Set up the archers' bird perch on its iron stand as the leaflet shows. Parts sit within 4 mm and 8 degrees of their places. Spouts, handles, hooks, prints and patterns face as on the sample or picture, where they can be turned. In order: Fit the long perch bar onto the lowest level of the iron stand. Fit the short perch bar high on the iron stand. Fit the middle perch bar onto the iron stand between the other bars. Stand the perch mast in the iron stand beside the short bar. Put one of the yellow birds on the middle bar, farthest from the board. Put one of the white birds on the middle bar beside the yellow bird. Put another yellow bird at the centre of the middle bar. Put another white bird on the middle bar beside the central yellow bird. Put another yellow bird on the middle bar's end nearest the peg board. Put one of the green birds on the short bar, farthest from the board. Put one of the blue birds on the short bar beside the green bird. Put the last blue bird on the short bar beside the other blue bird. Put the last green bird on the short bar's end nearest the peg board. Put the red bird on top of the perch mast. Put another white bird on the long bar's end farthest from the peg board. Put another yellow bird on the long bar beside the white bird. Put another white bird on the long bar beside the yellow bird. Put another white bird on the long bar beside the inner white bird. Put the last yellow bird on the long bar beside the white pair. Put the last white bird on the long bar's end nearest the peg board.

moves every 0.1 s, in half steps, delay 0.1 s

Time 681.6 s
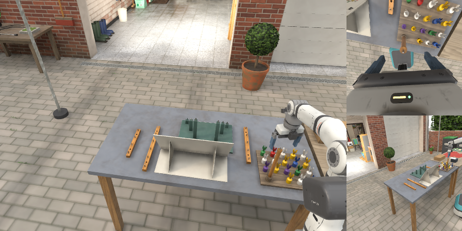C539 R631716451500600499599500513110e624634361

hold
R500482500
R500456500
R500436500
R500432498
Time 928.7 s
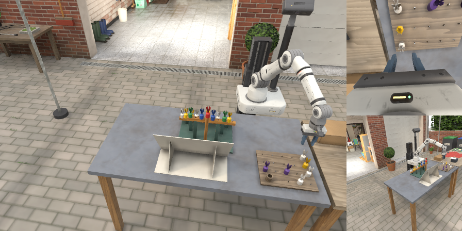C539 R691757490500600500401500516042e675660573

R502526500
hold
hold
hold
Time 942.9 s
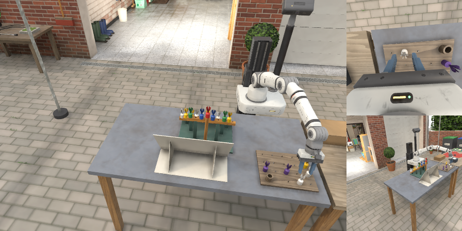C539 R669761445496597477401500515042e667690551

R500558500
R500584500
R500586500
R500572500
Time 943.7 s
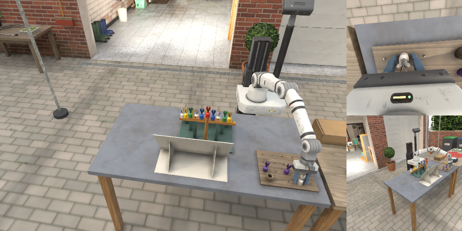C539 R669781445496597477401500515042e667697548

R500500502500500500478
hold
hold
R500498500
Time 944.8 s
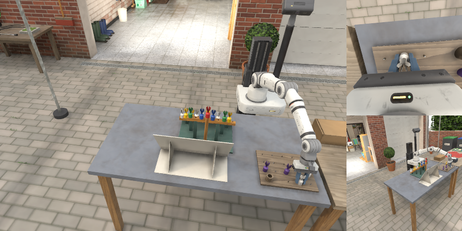C539 R669782445496597477401500515025e667696548

R498468500
R496446504
R485420517
R473406533
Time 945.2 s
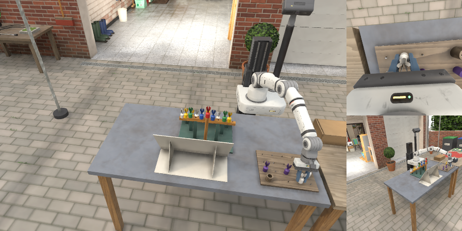C539 R668772446496597477401500515025e666691551

R456408551
R444422564
R436438574
R430448578
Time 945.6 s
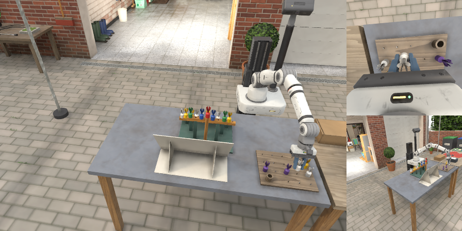C539 R658756458496597476401500515025e661672562

R429458582502502500500
R427464584
R427470586
R425472586
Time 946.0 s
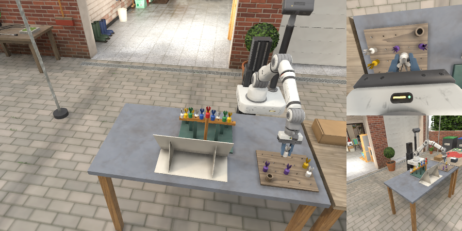C539 R644748475497597476401500516025e655657576

R425474586
R425476586
R427476584
R425476584
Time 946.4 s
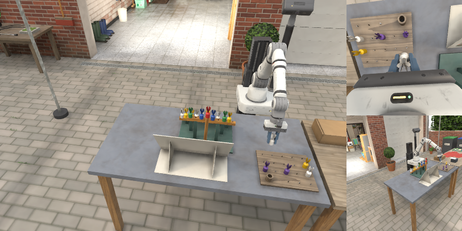C539 R631744490497597476401500516025e650648589

R425476586
R425476586
R425476586
R425478586
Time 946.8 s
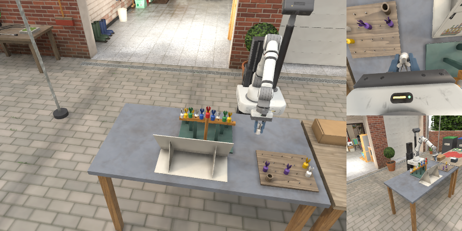C539 R614738510497597476401501516025e646641602

R425478586
R425476586
R425476584
R425478584
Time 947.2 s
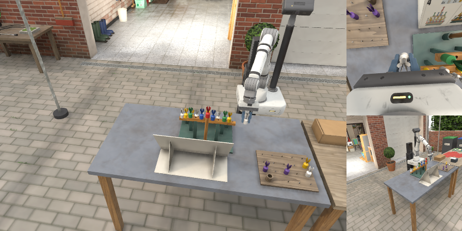C539 R601734525497597476401501516025e645637614

R425480586
R423482587
R425488586
R425496586
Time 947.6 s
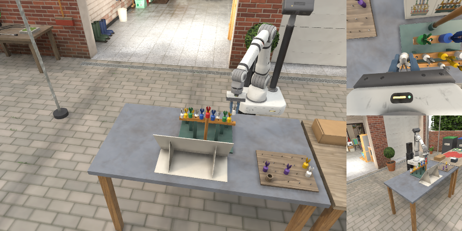C539 R584730544497597476401501516025e643636622

R425508586
R425522584
R432544576
R442566564
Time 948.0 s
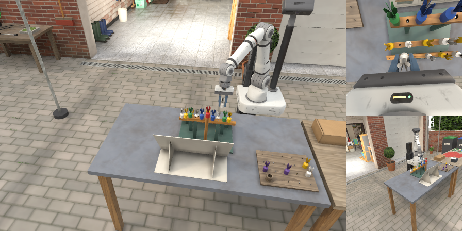C539 R571733559497597476401501516025e639636625

R461588543502502502500
R479602525
R492592508
R498572502
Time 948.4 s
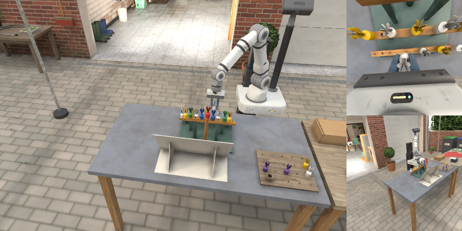C539 R565751568497597477401500517025e630639621

R500544500
R502524500
R500510500
hold
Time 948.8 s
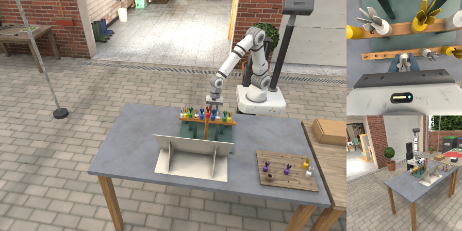C539 R565759568496597477401500517025e627641619

R500500500
hold
hold
R500514498498500500500
R498530496
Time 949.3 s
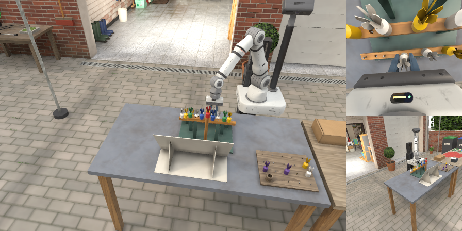C539 R565759568496597477401500517025e626641619

R498538498
R500532498
R500526500
R500520500
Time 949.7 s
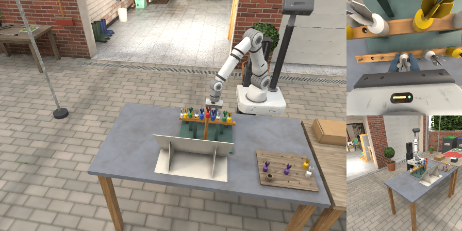C539 R564767567496597476401500517025e622643617

R500512500
hold
hold
R500502500500500500517
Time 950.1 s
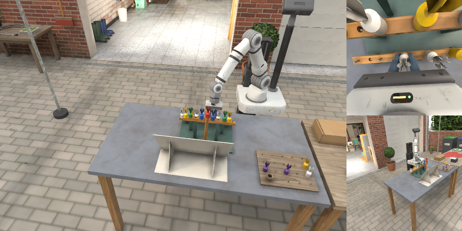C539 R564768567496597476401500517025e622644616

hold
hold
hold
hold
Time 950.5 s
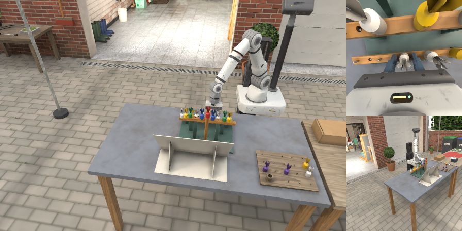C539 R564768567496597476401500517042e621644616

hold
R502498500
R502494502
R502480502
R500462502
R500434500
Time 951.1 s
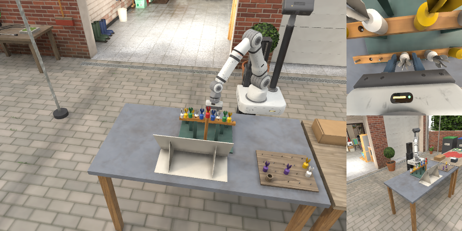C539 R565766567496597476401500517042e624642618

R500404498
R510388492
R527388481502500498500
R549404464504500498500
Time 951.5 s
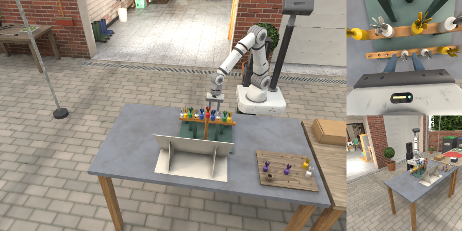C539 R566747566496597476401500517042e635637624

R566424450506500498500
R582446439
R592464433504500500500
R596480431506500498500
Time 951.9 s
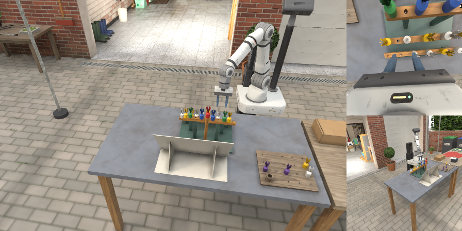C539 R579733556497598479402500517042e644635625

R598492431506498498500
R596500429504498498500
R598506429504500498500
R598508429504500498500
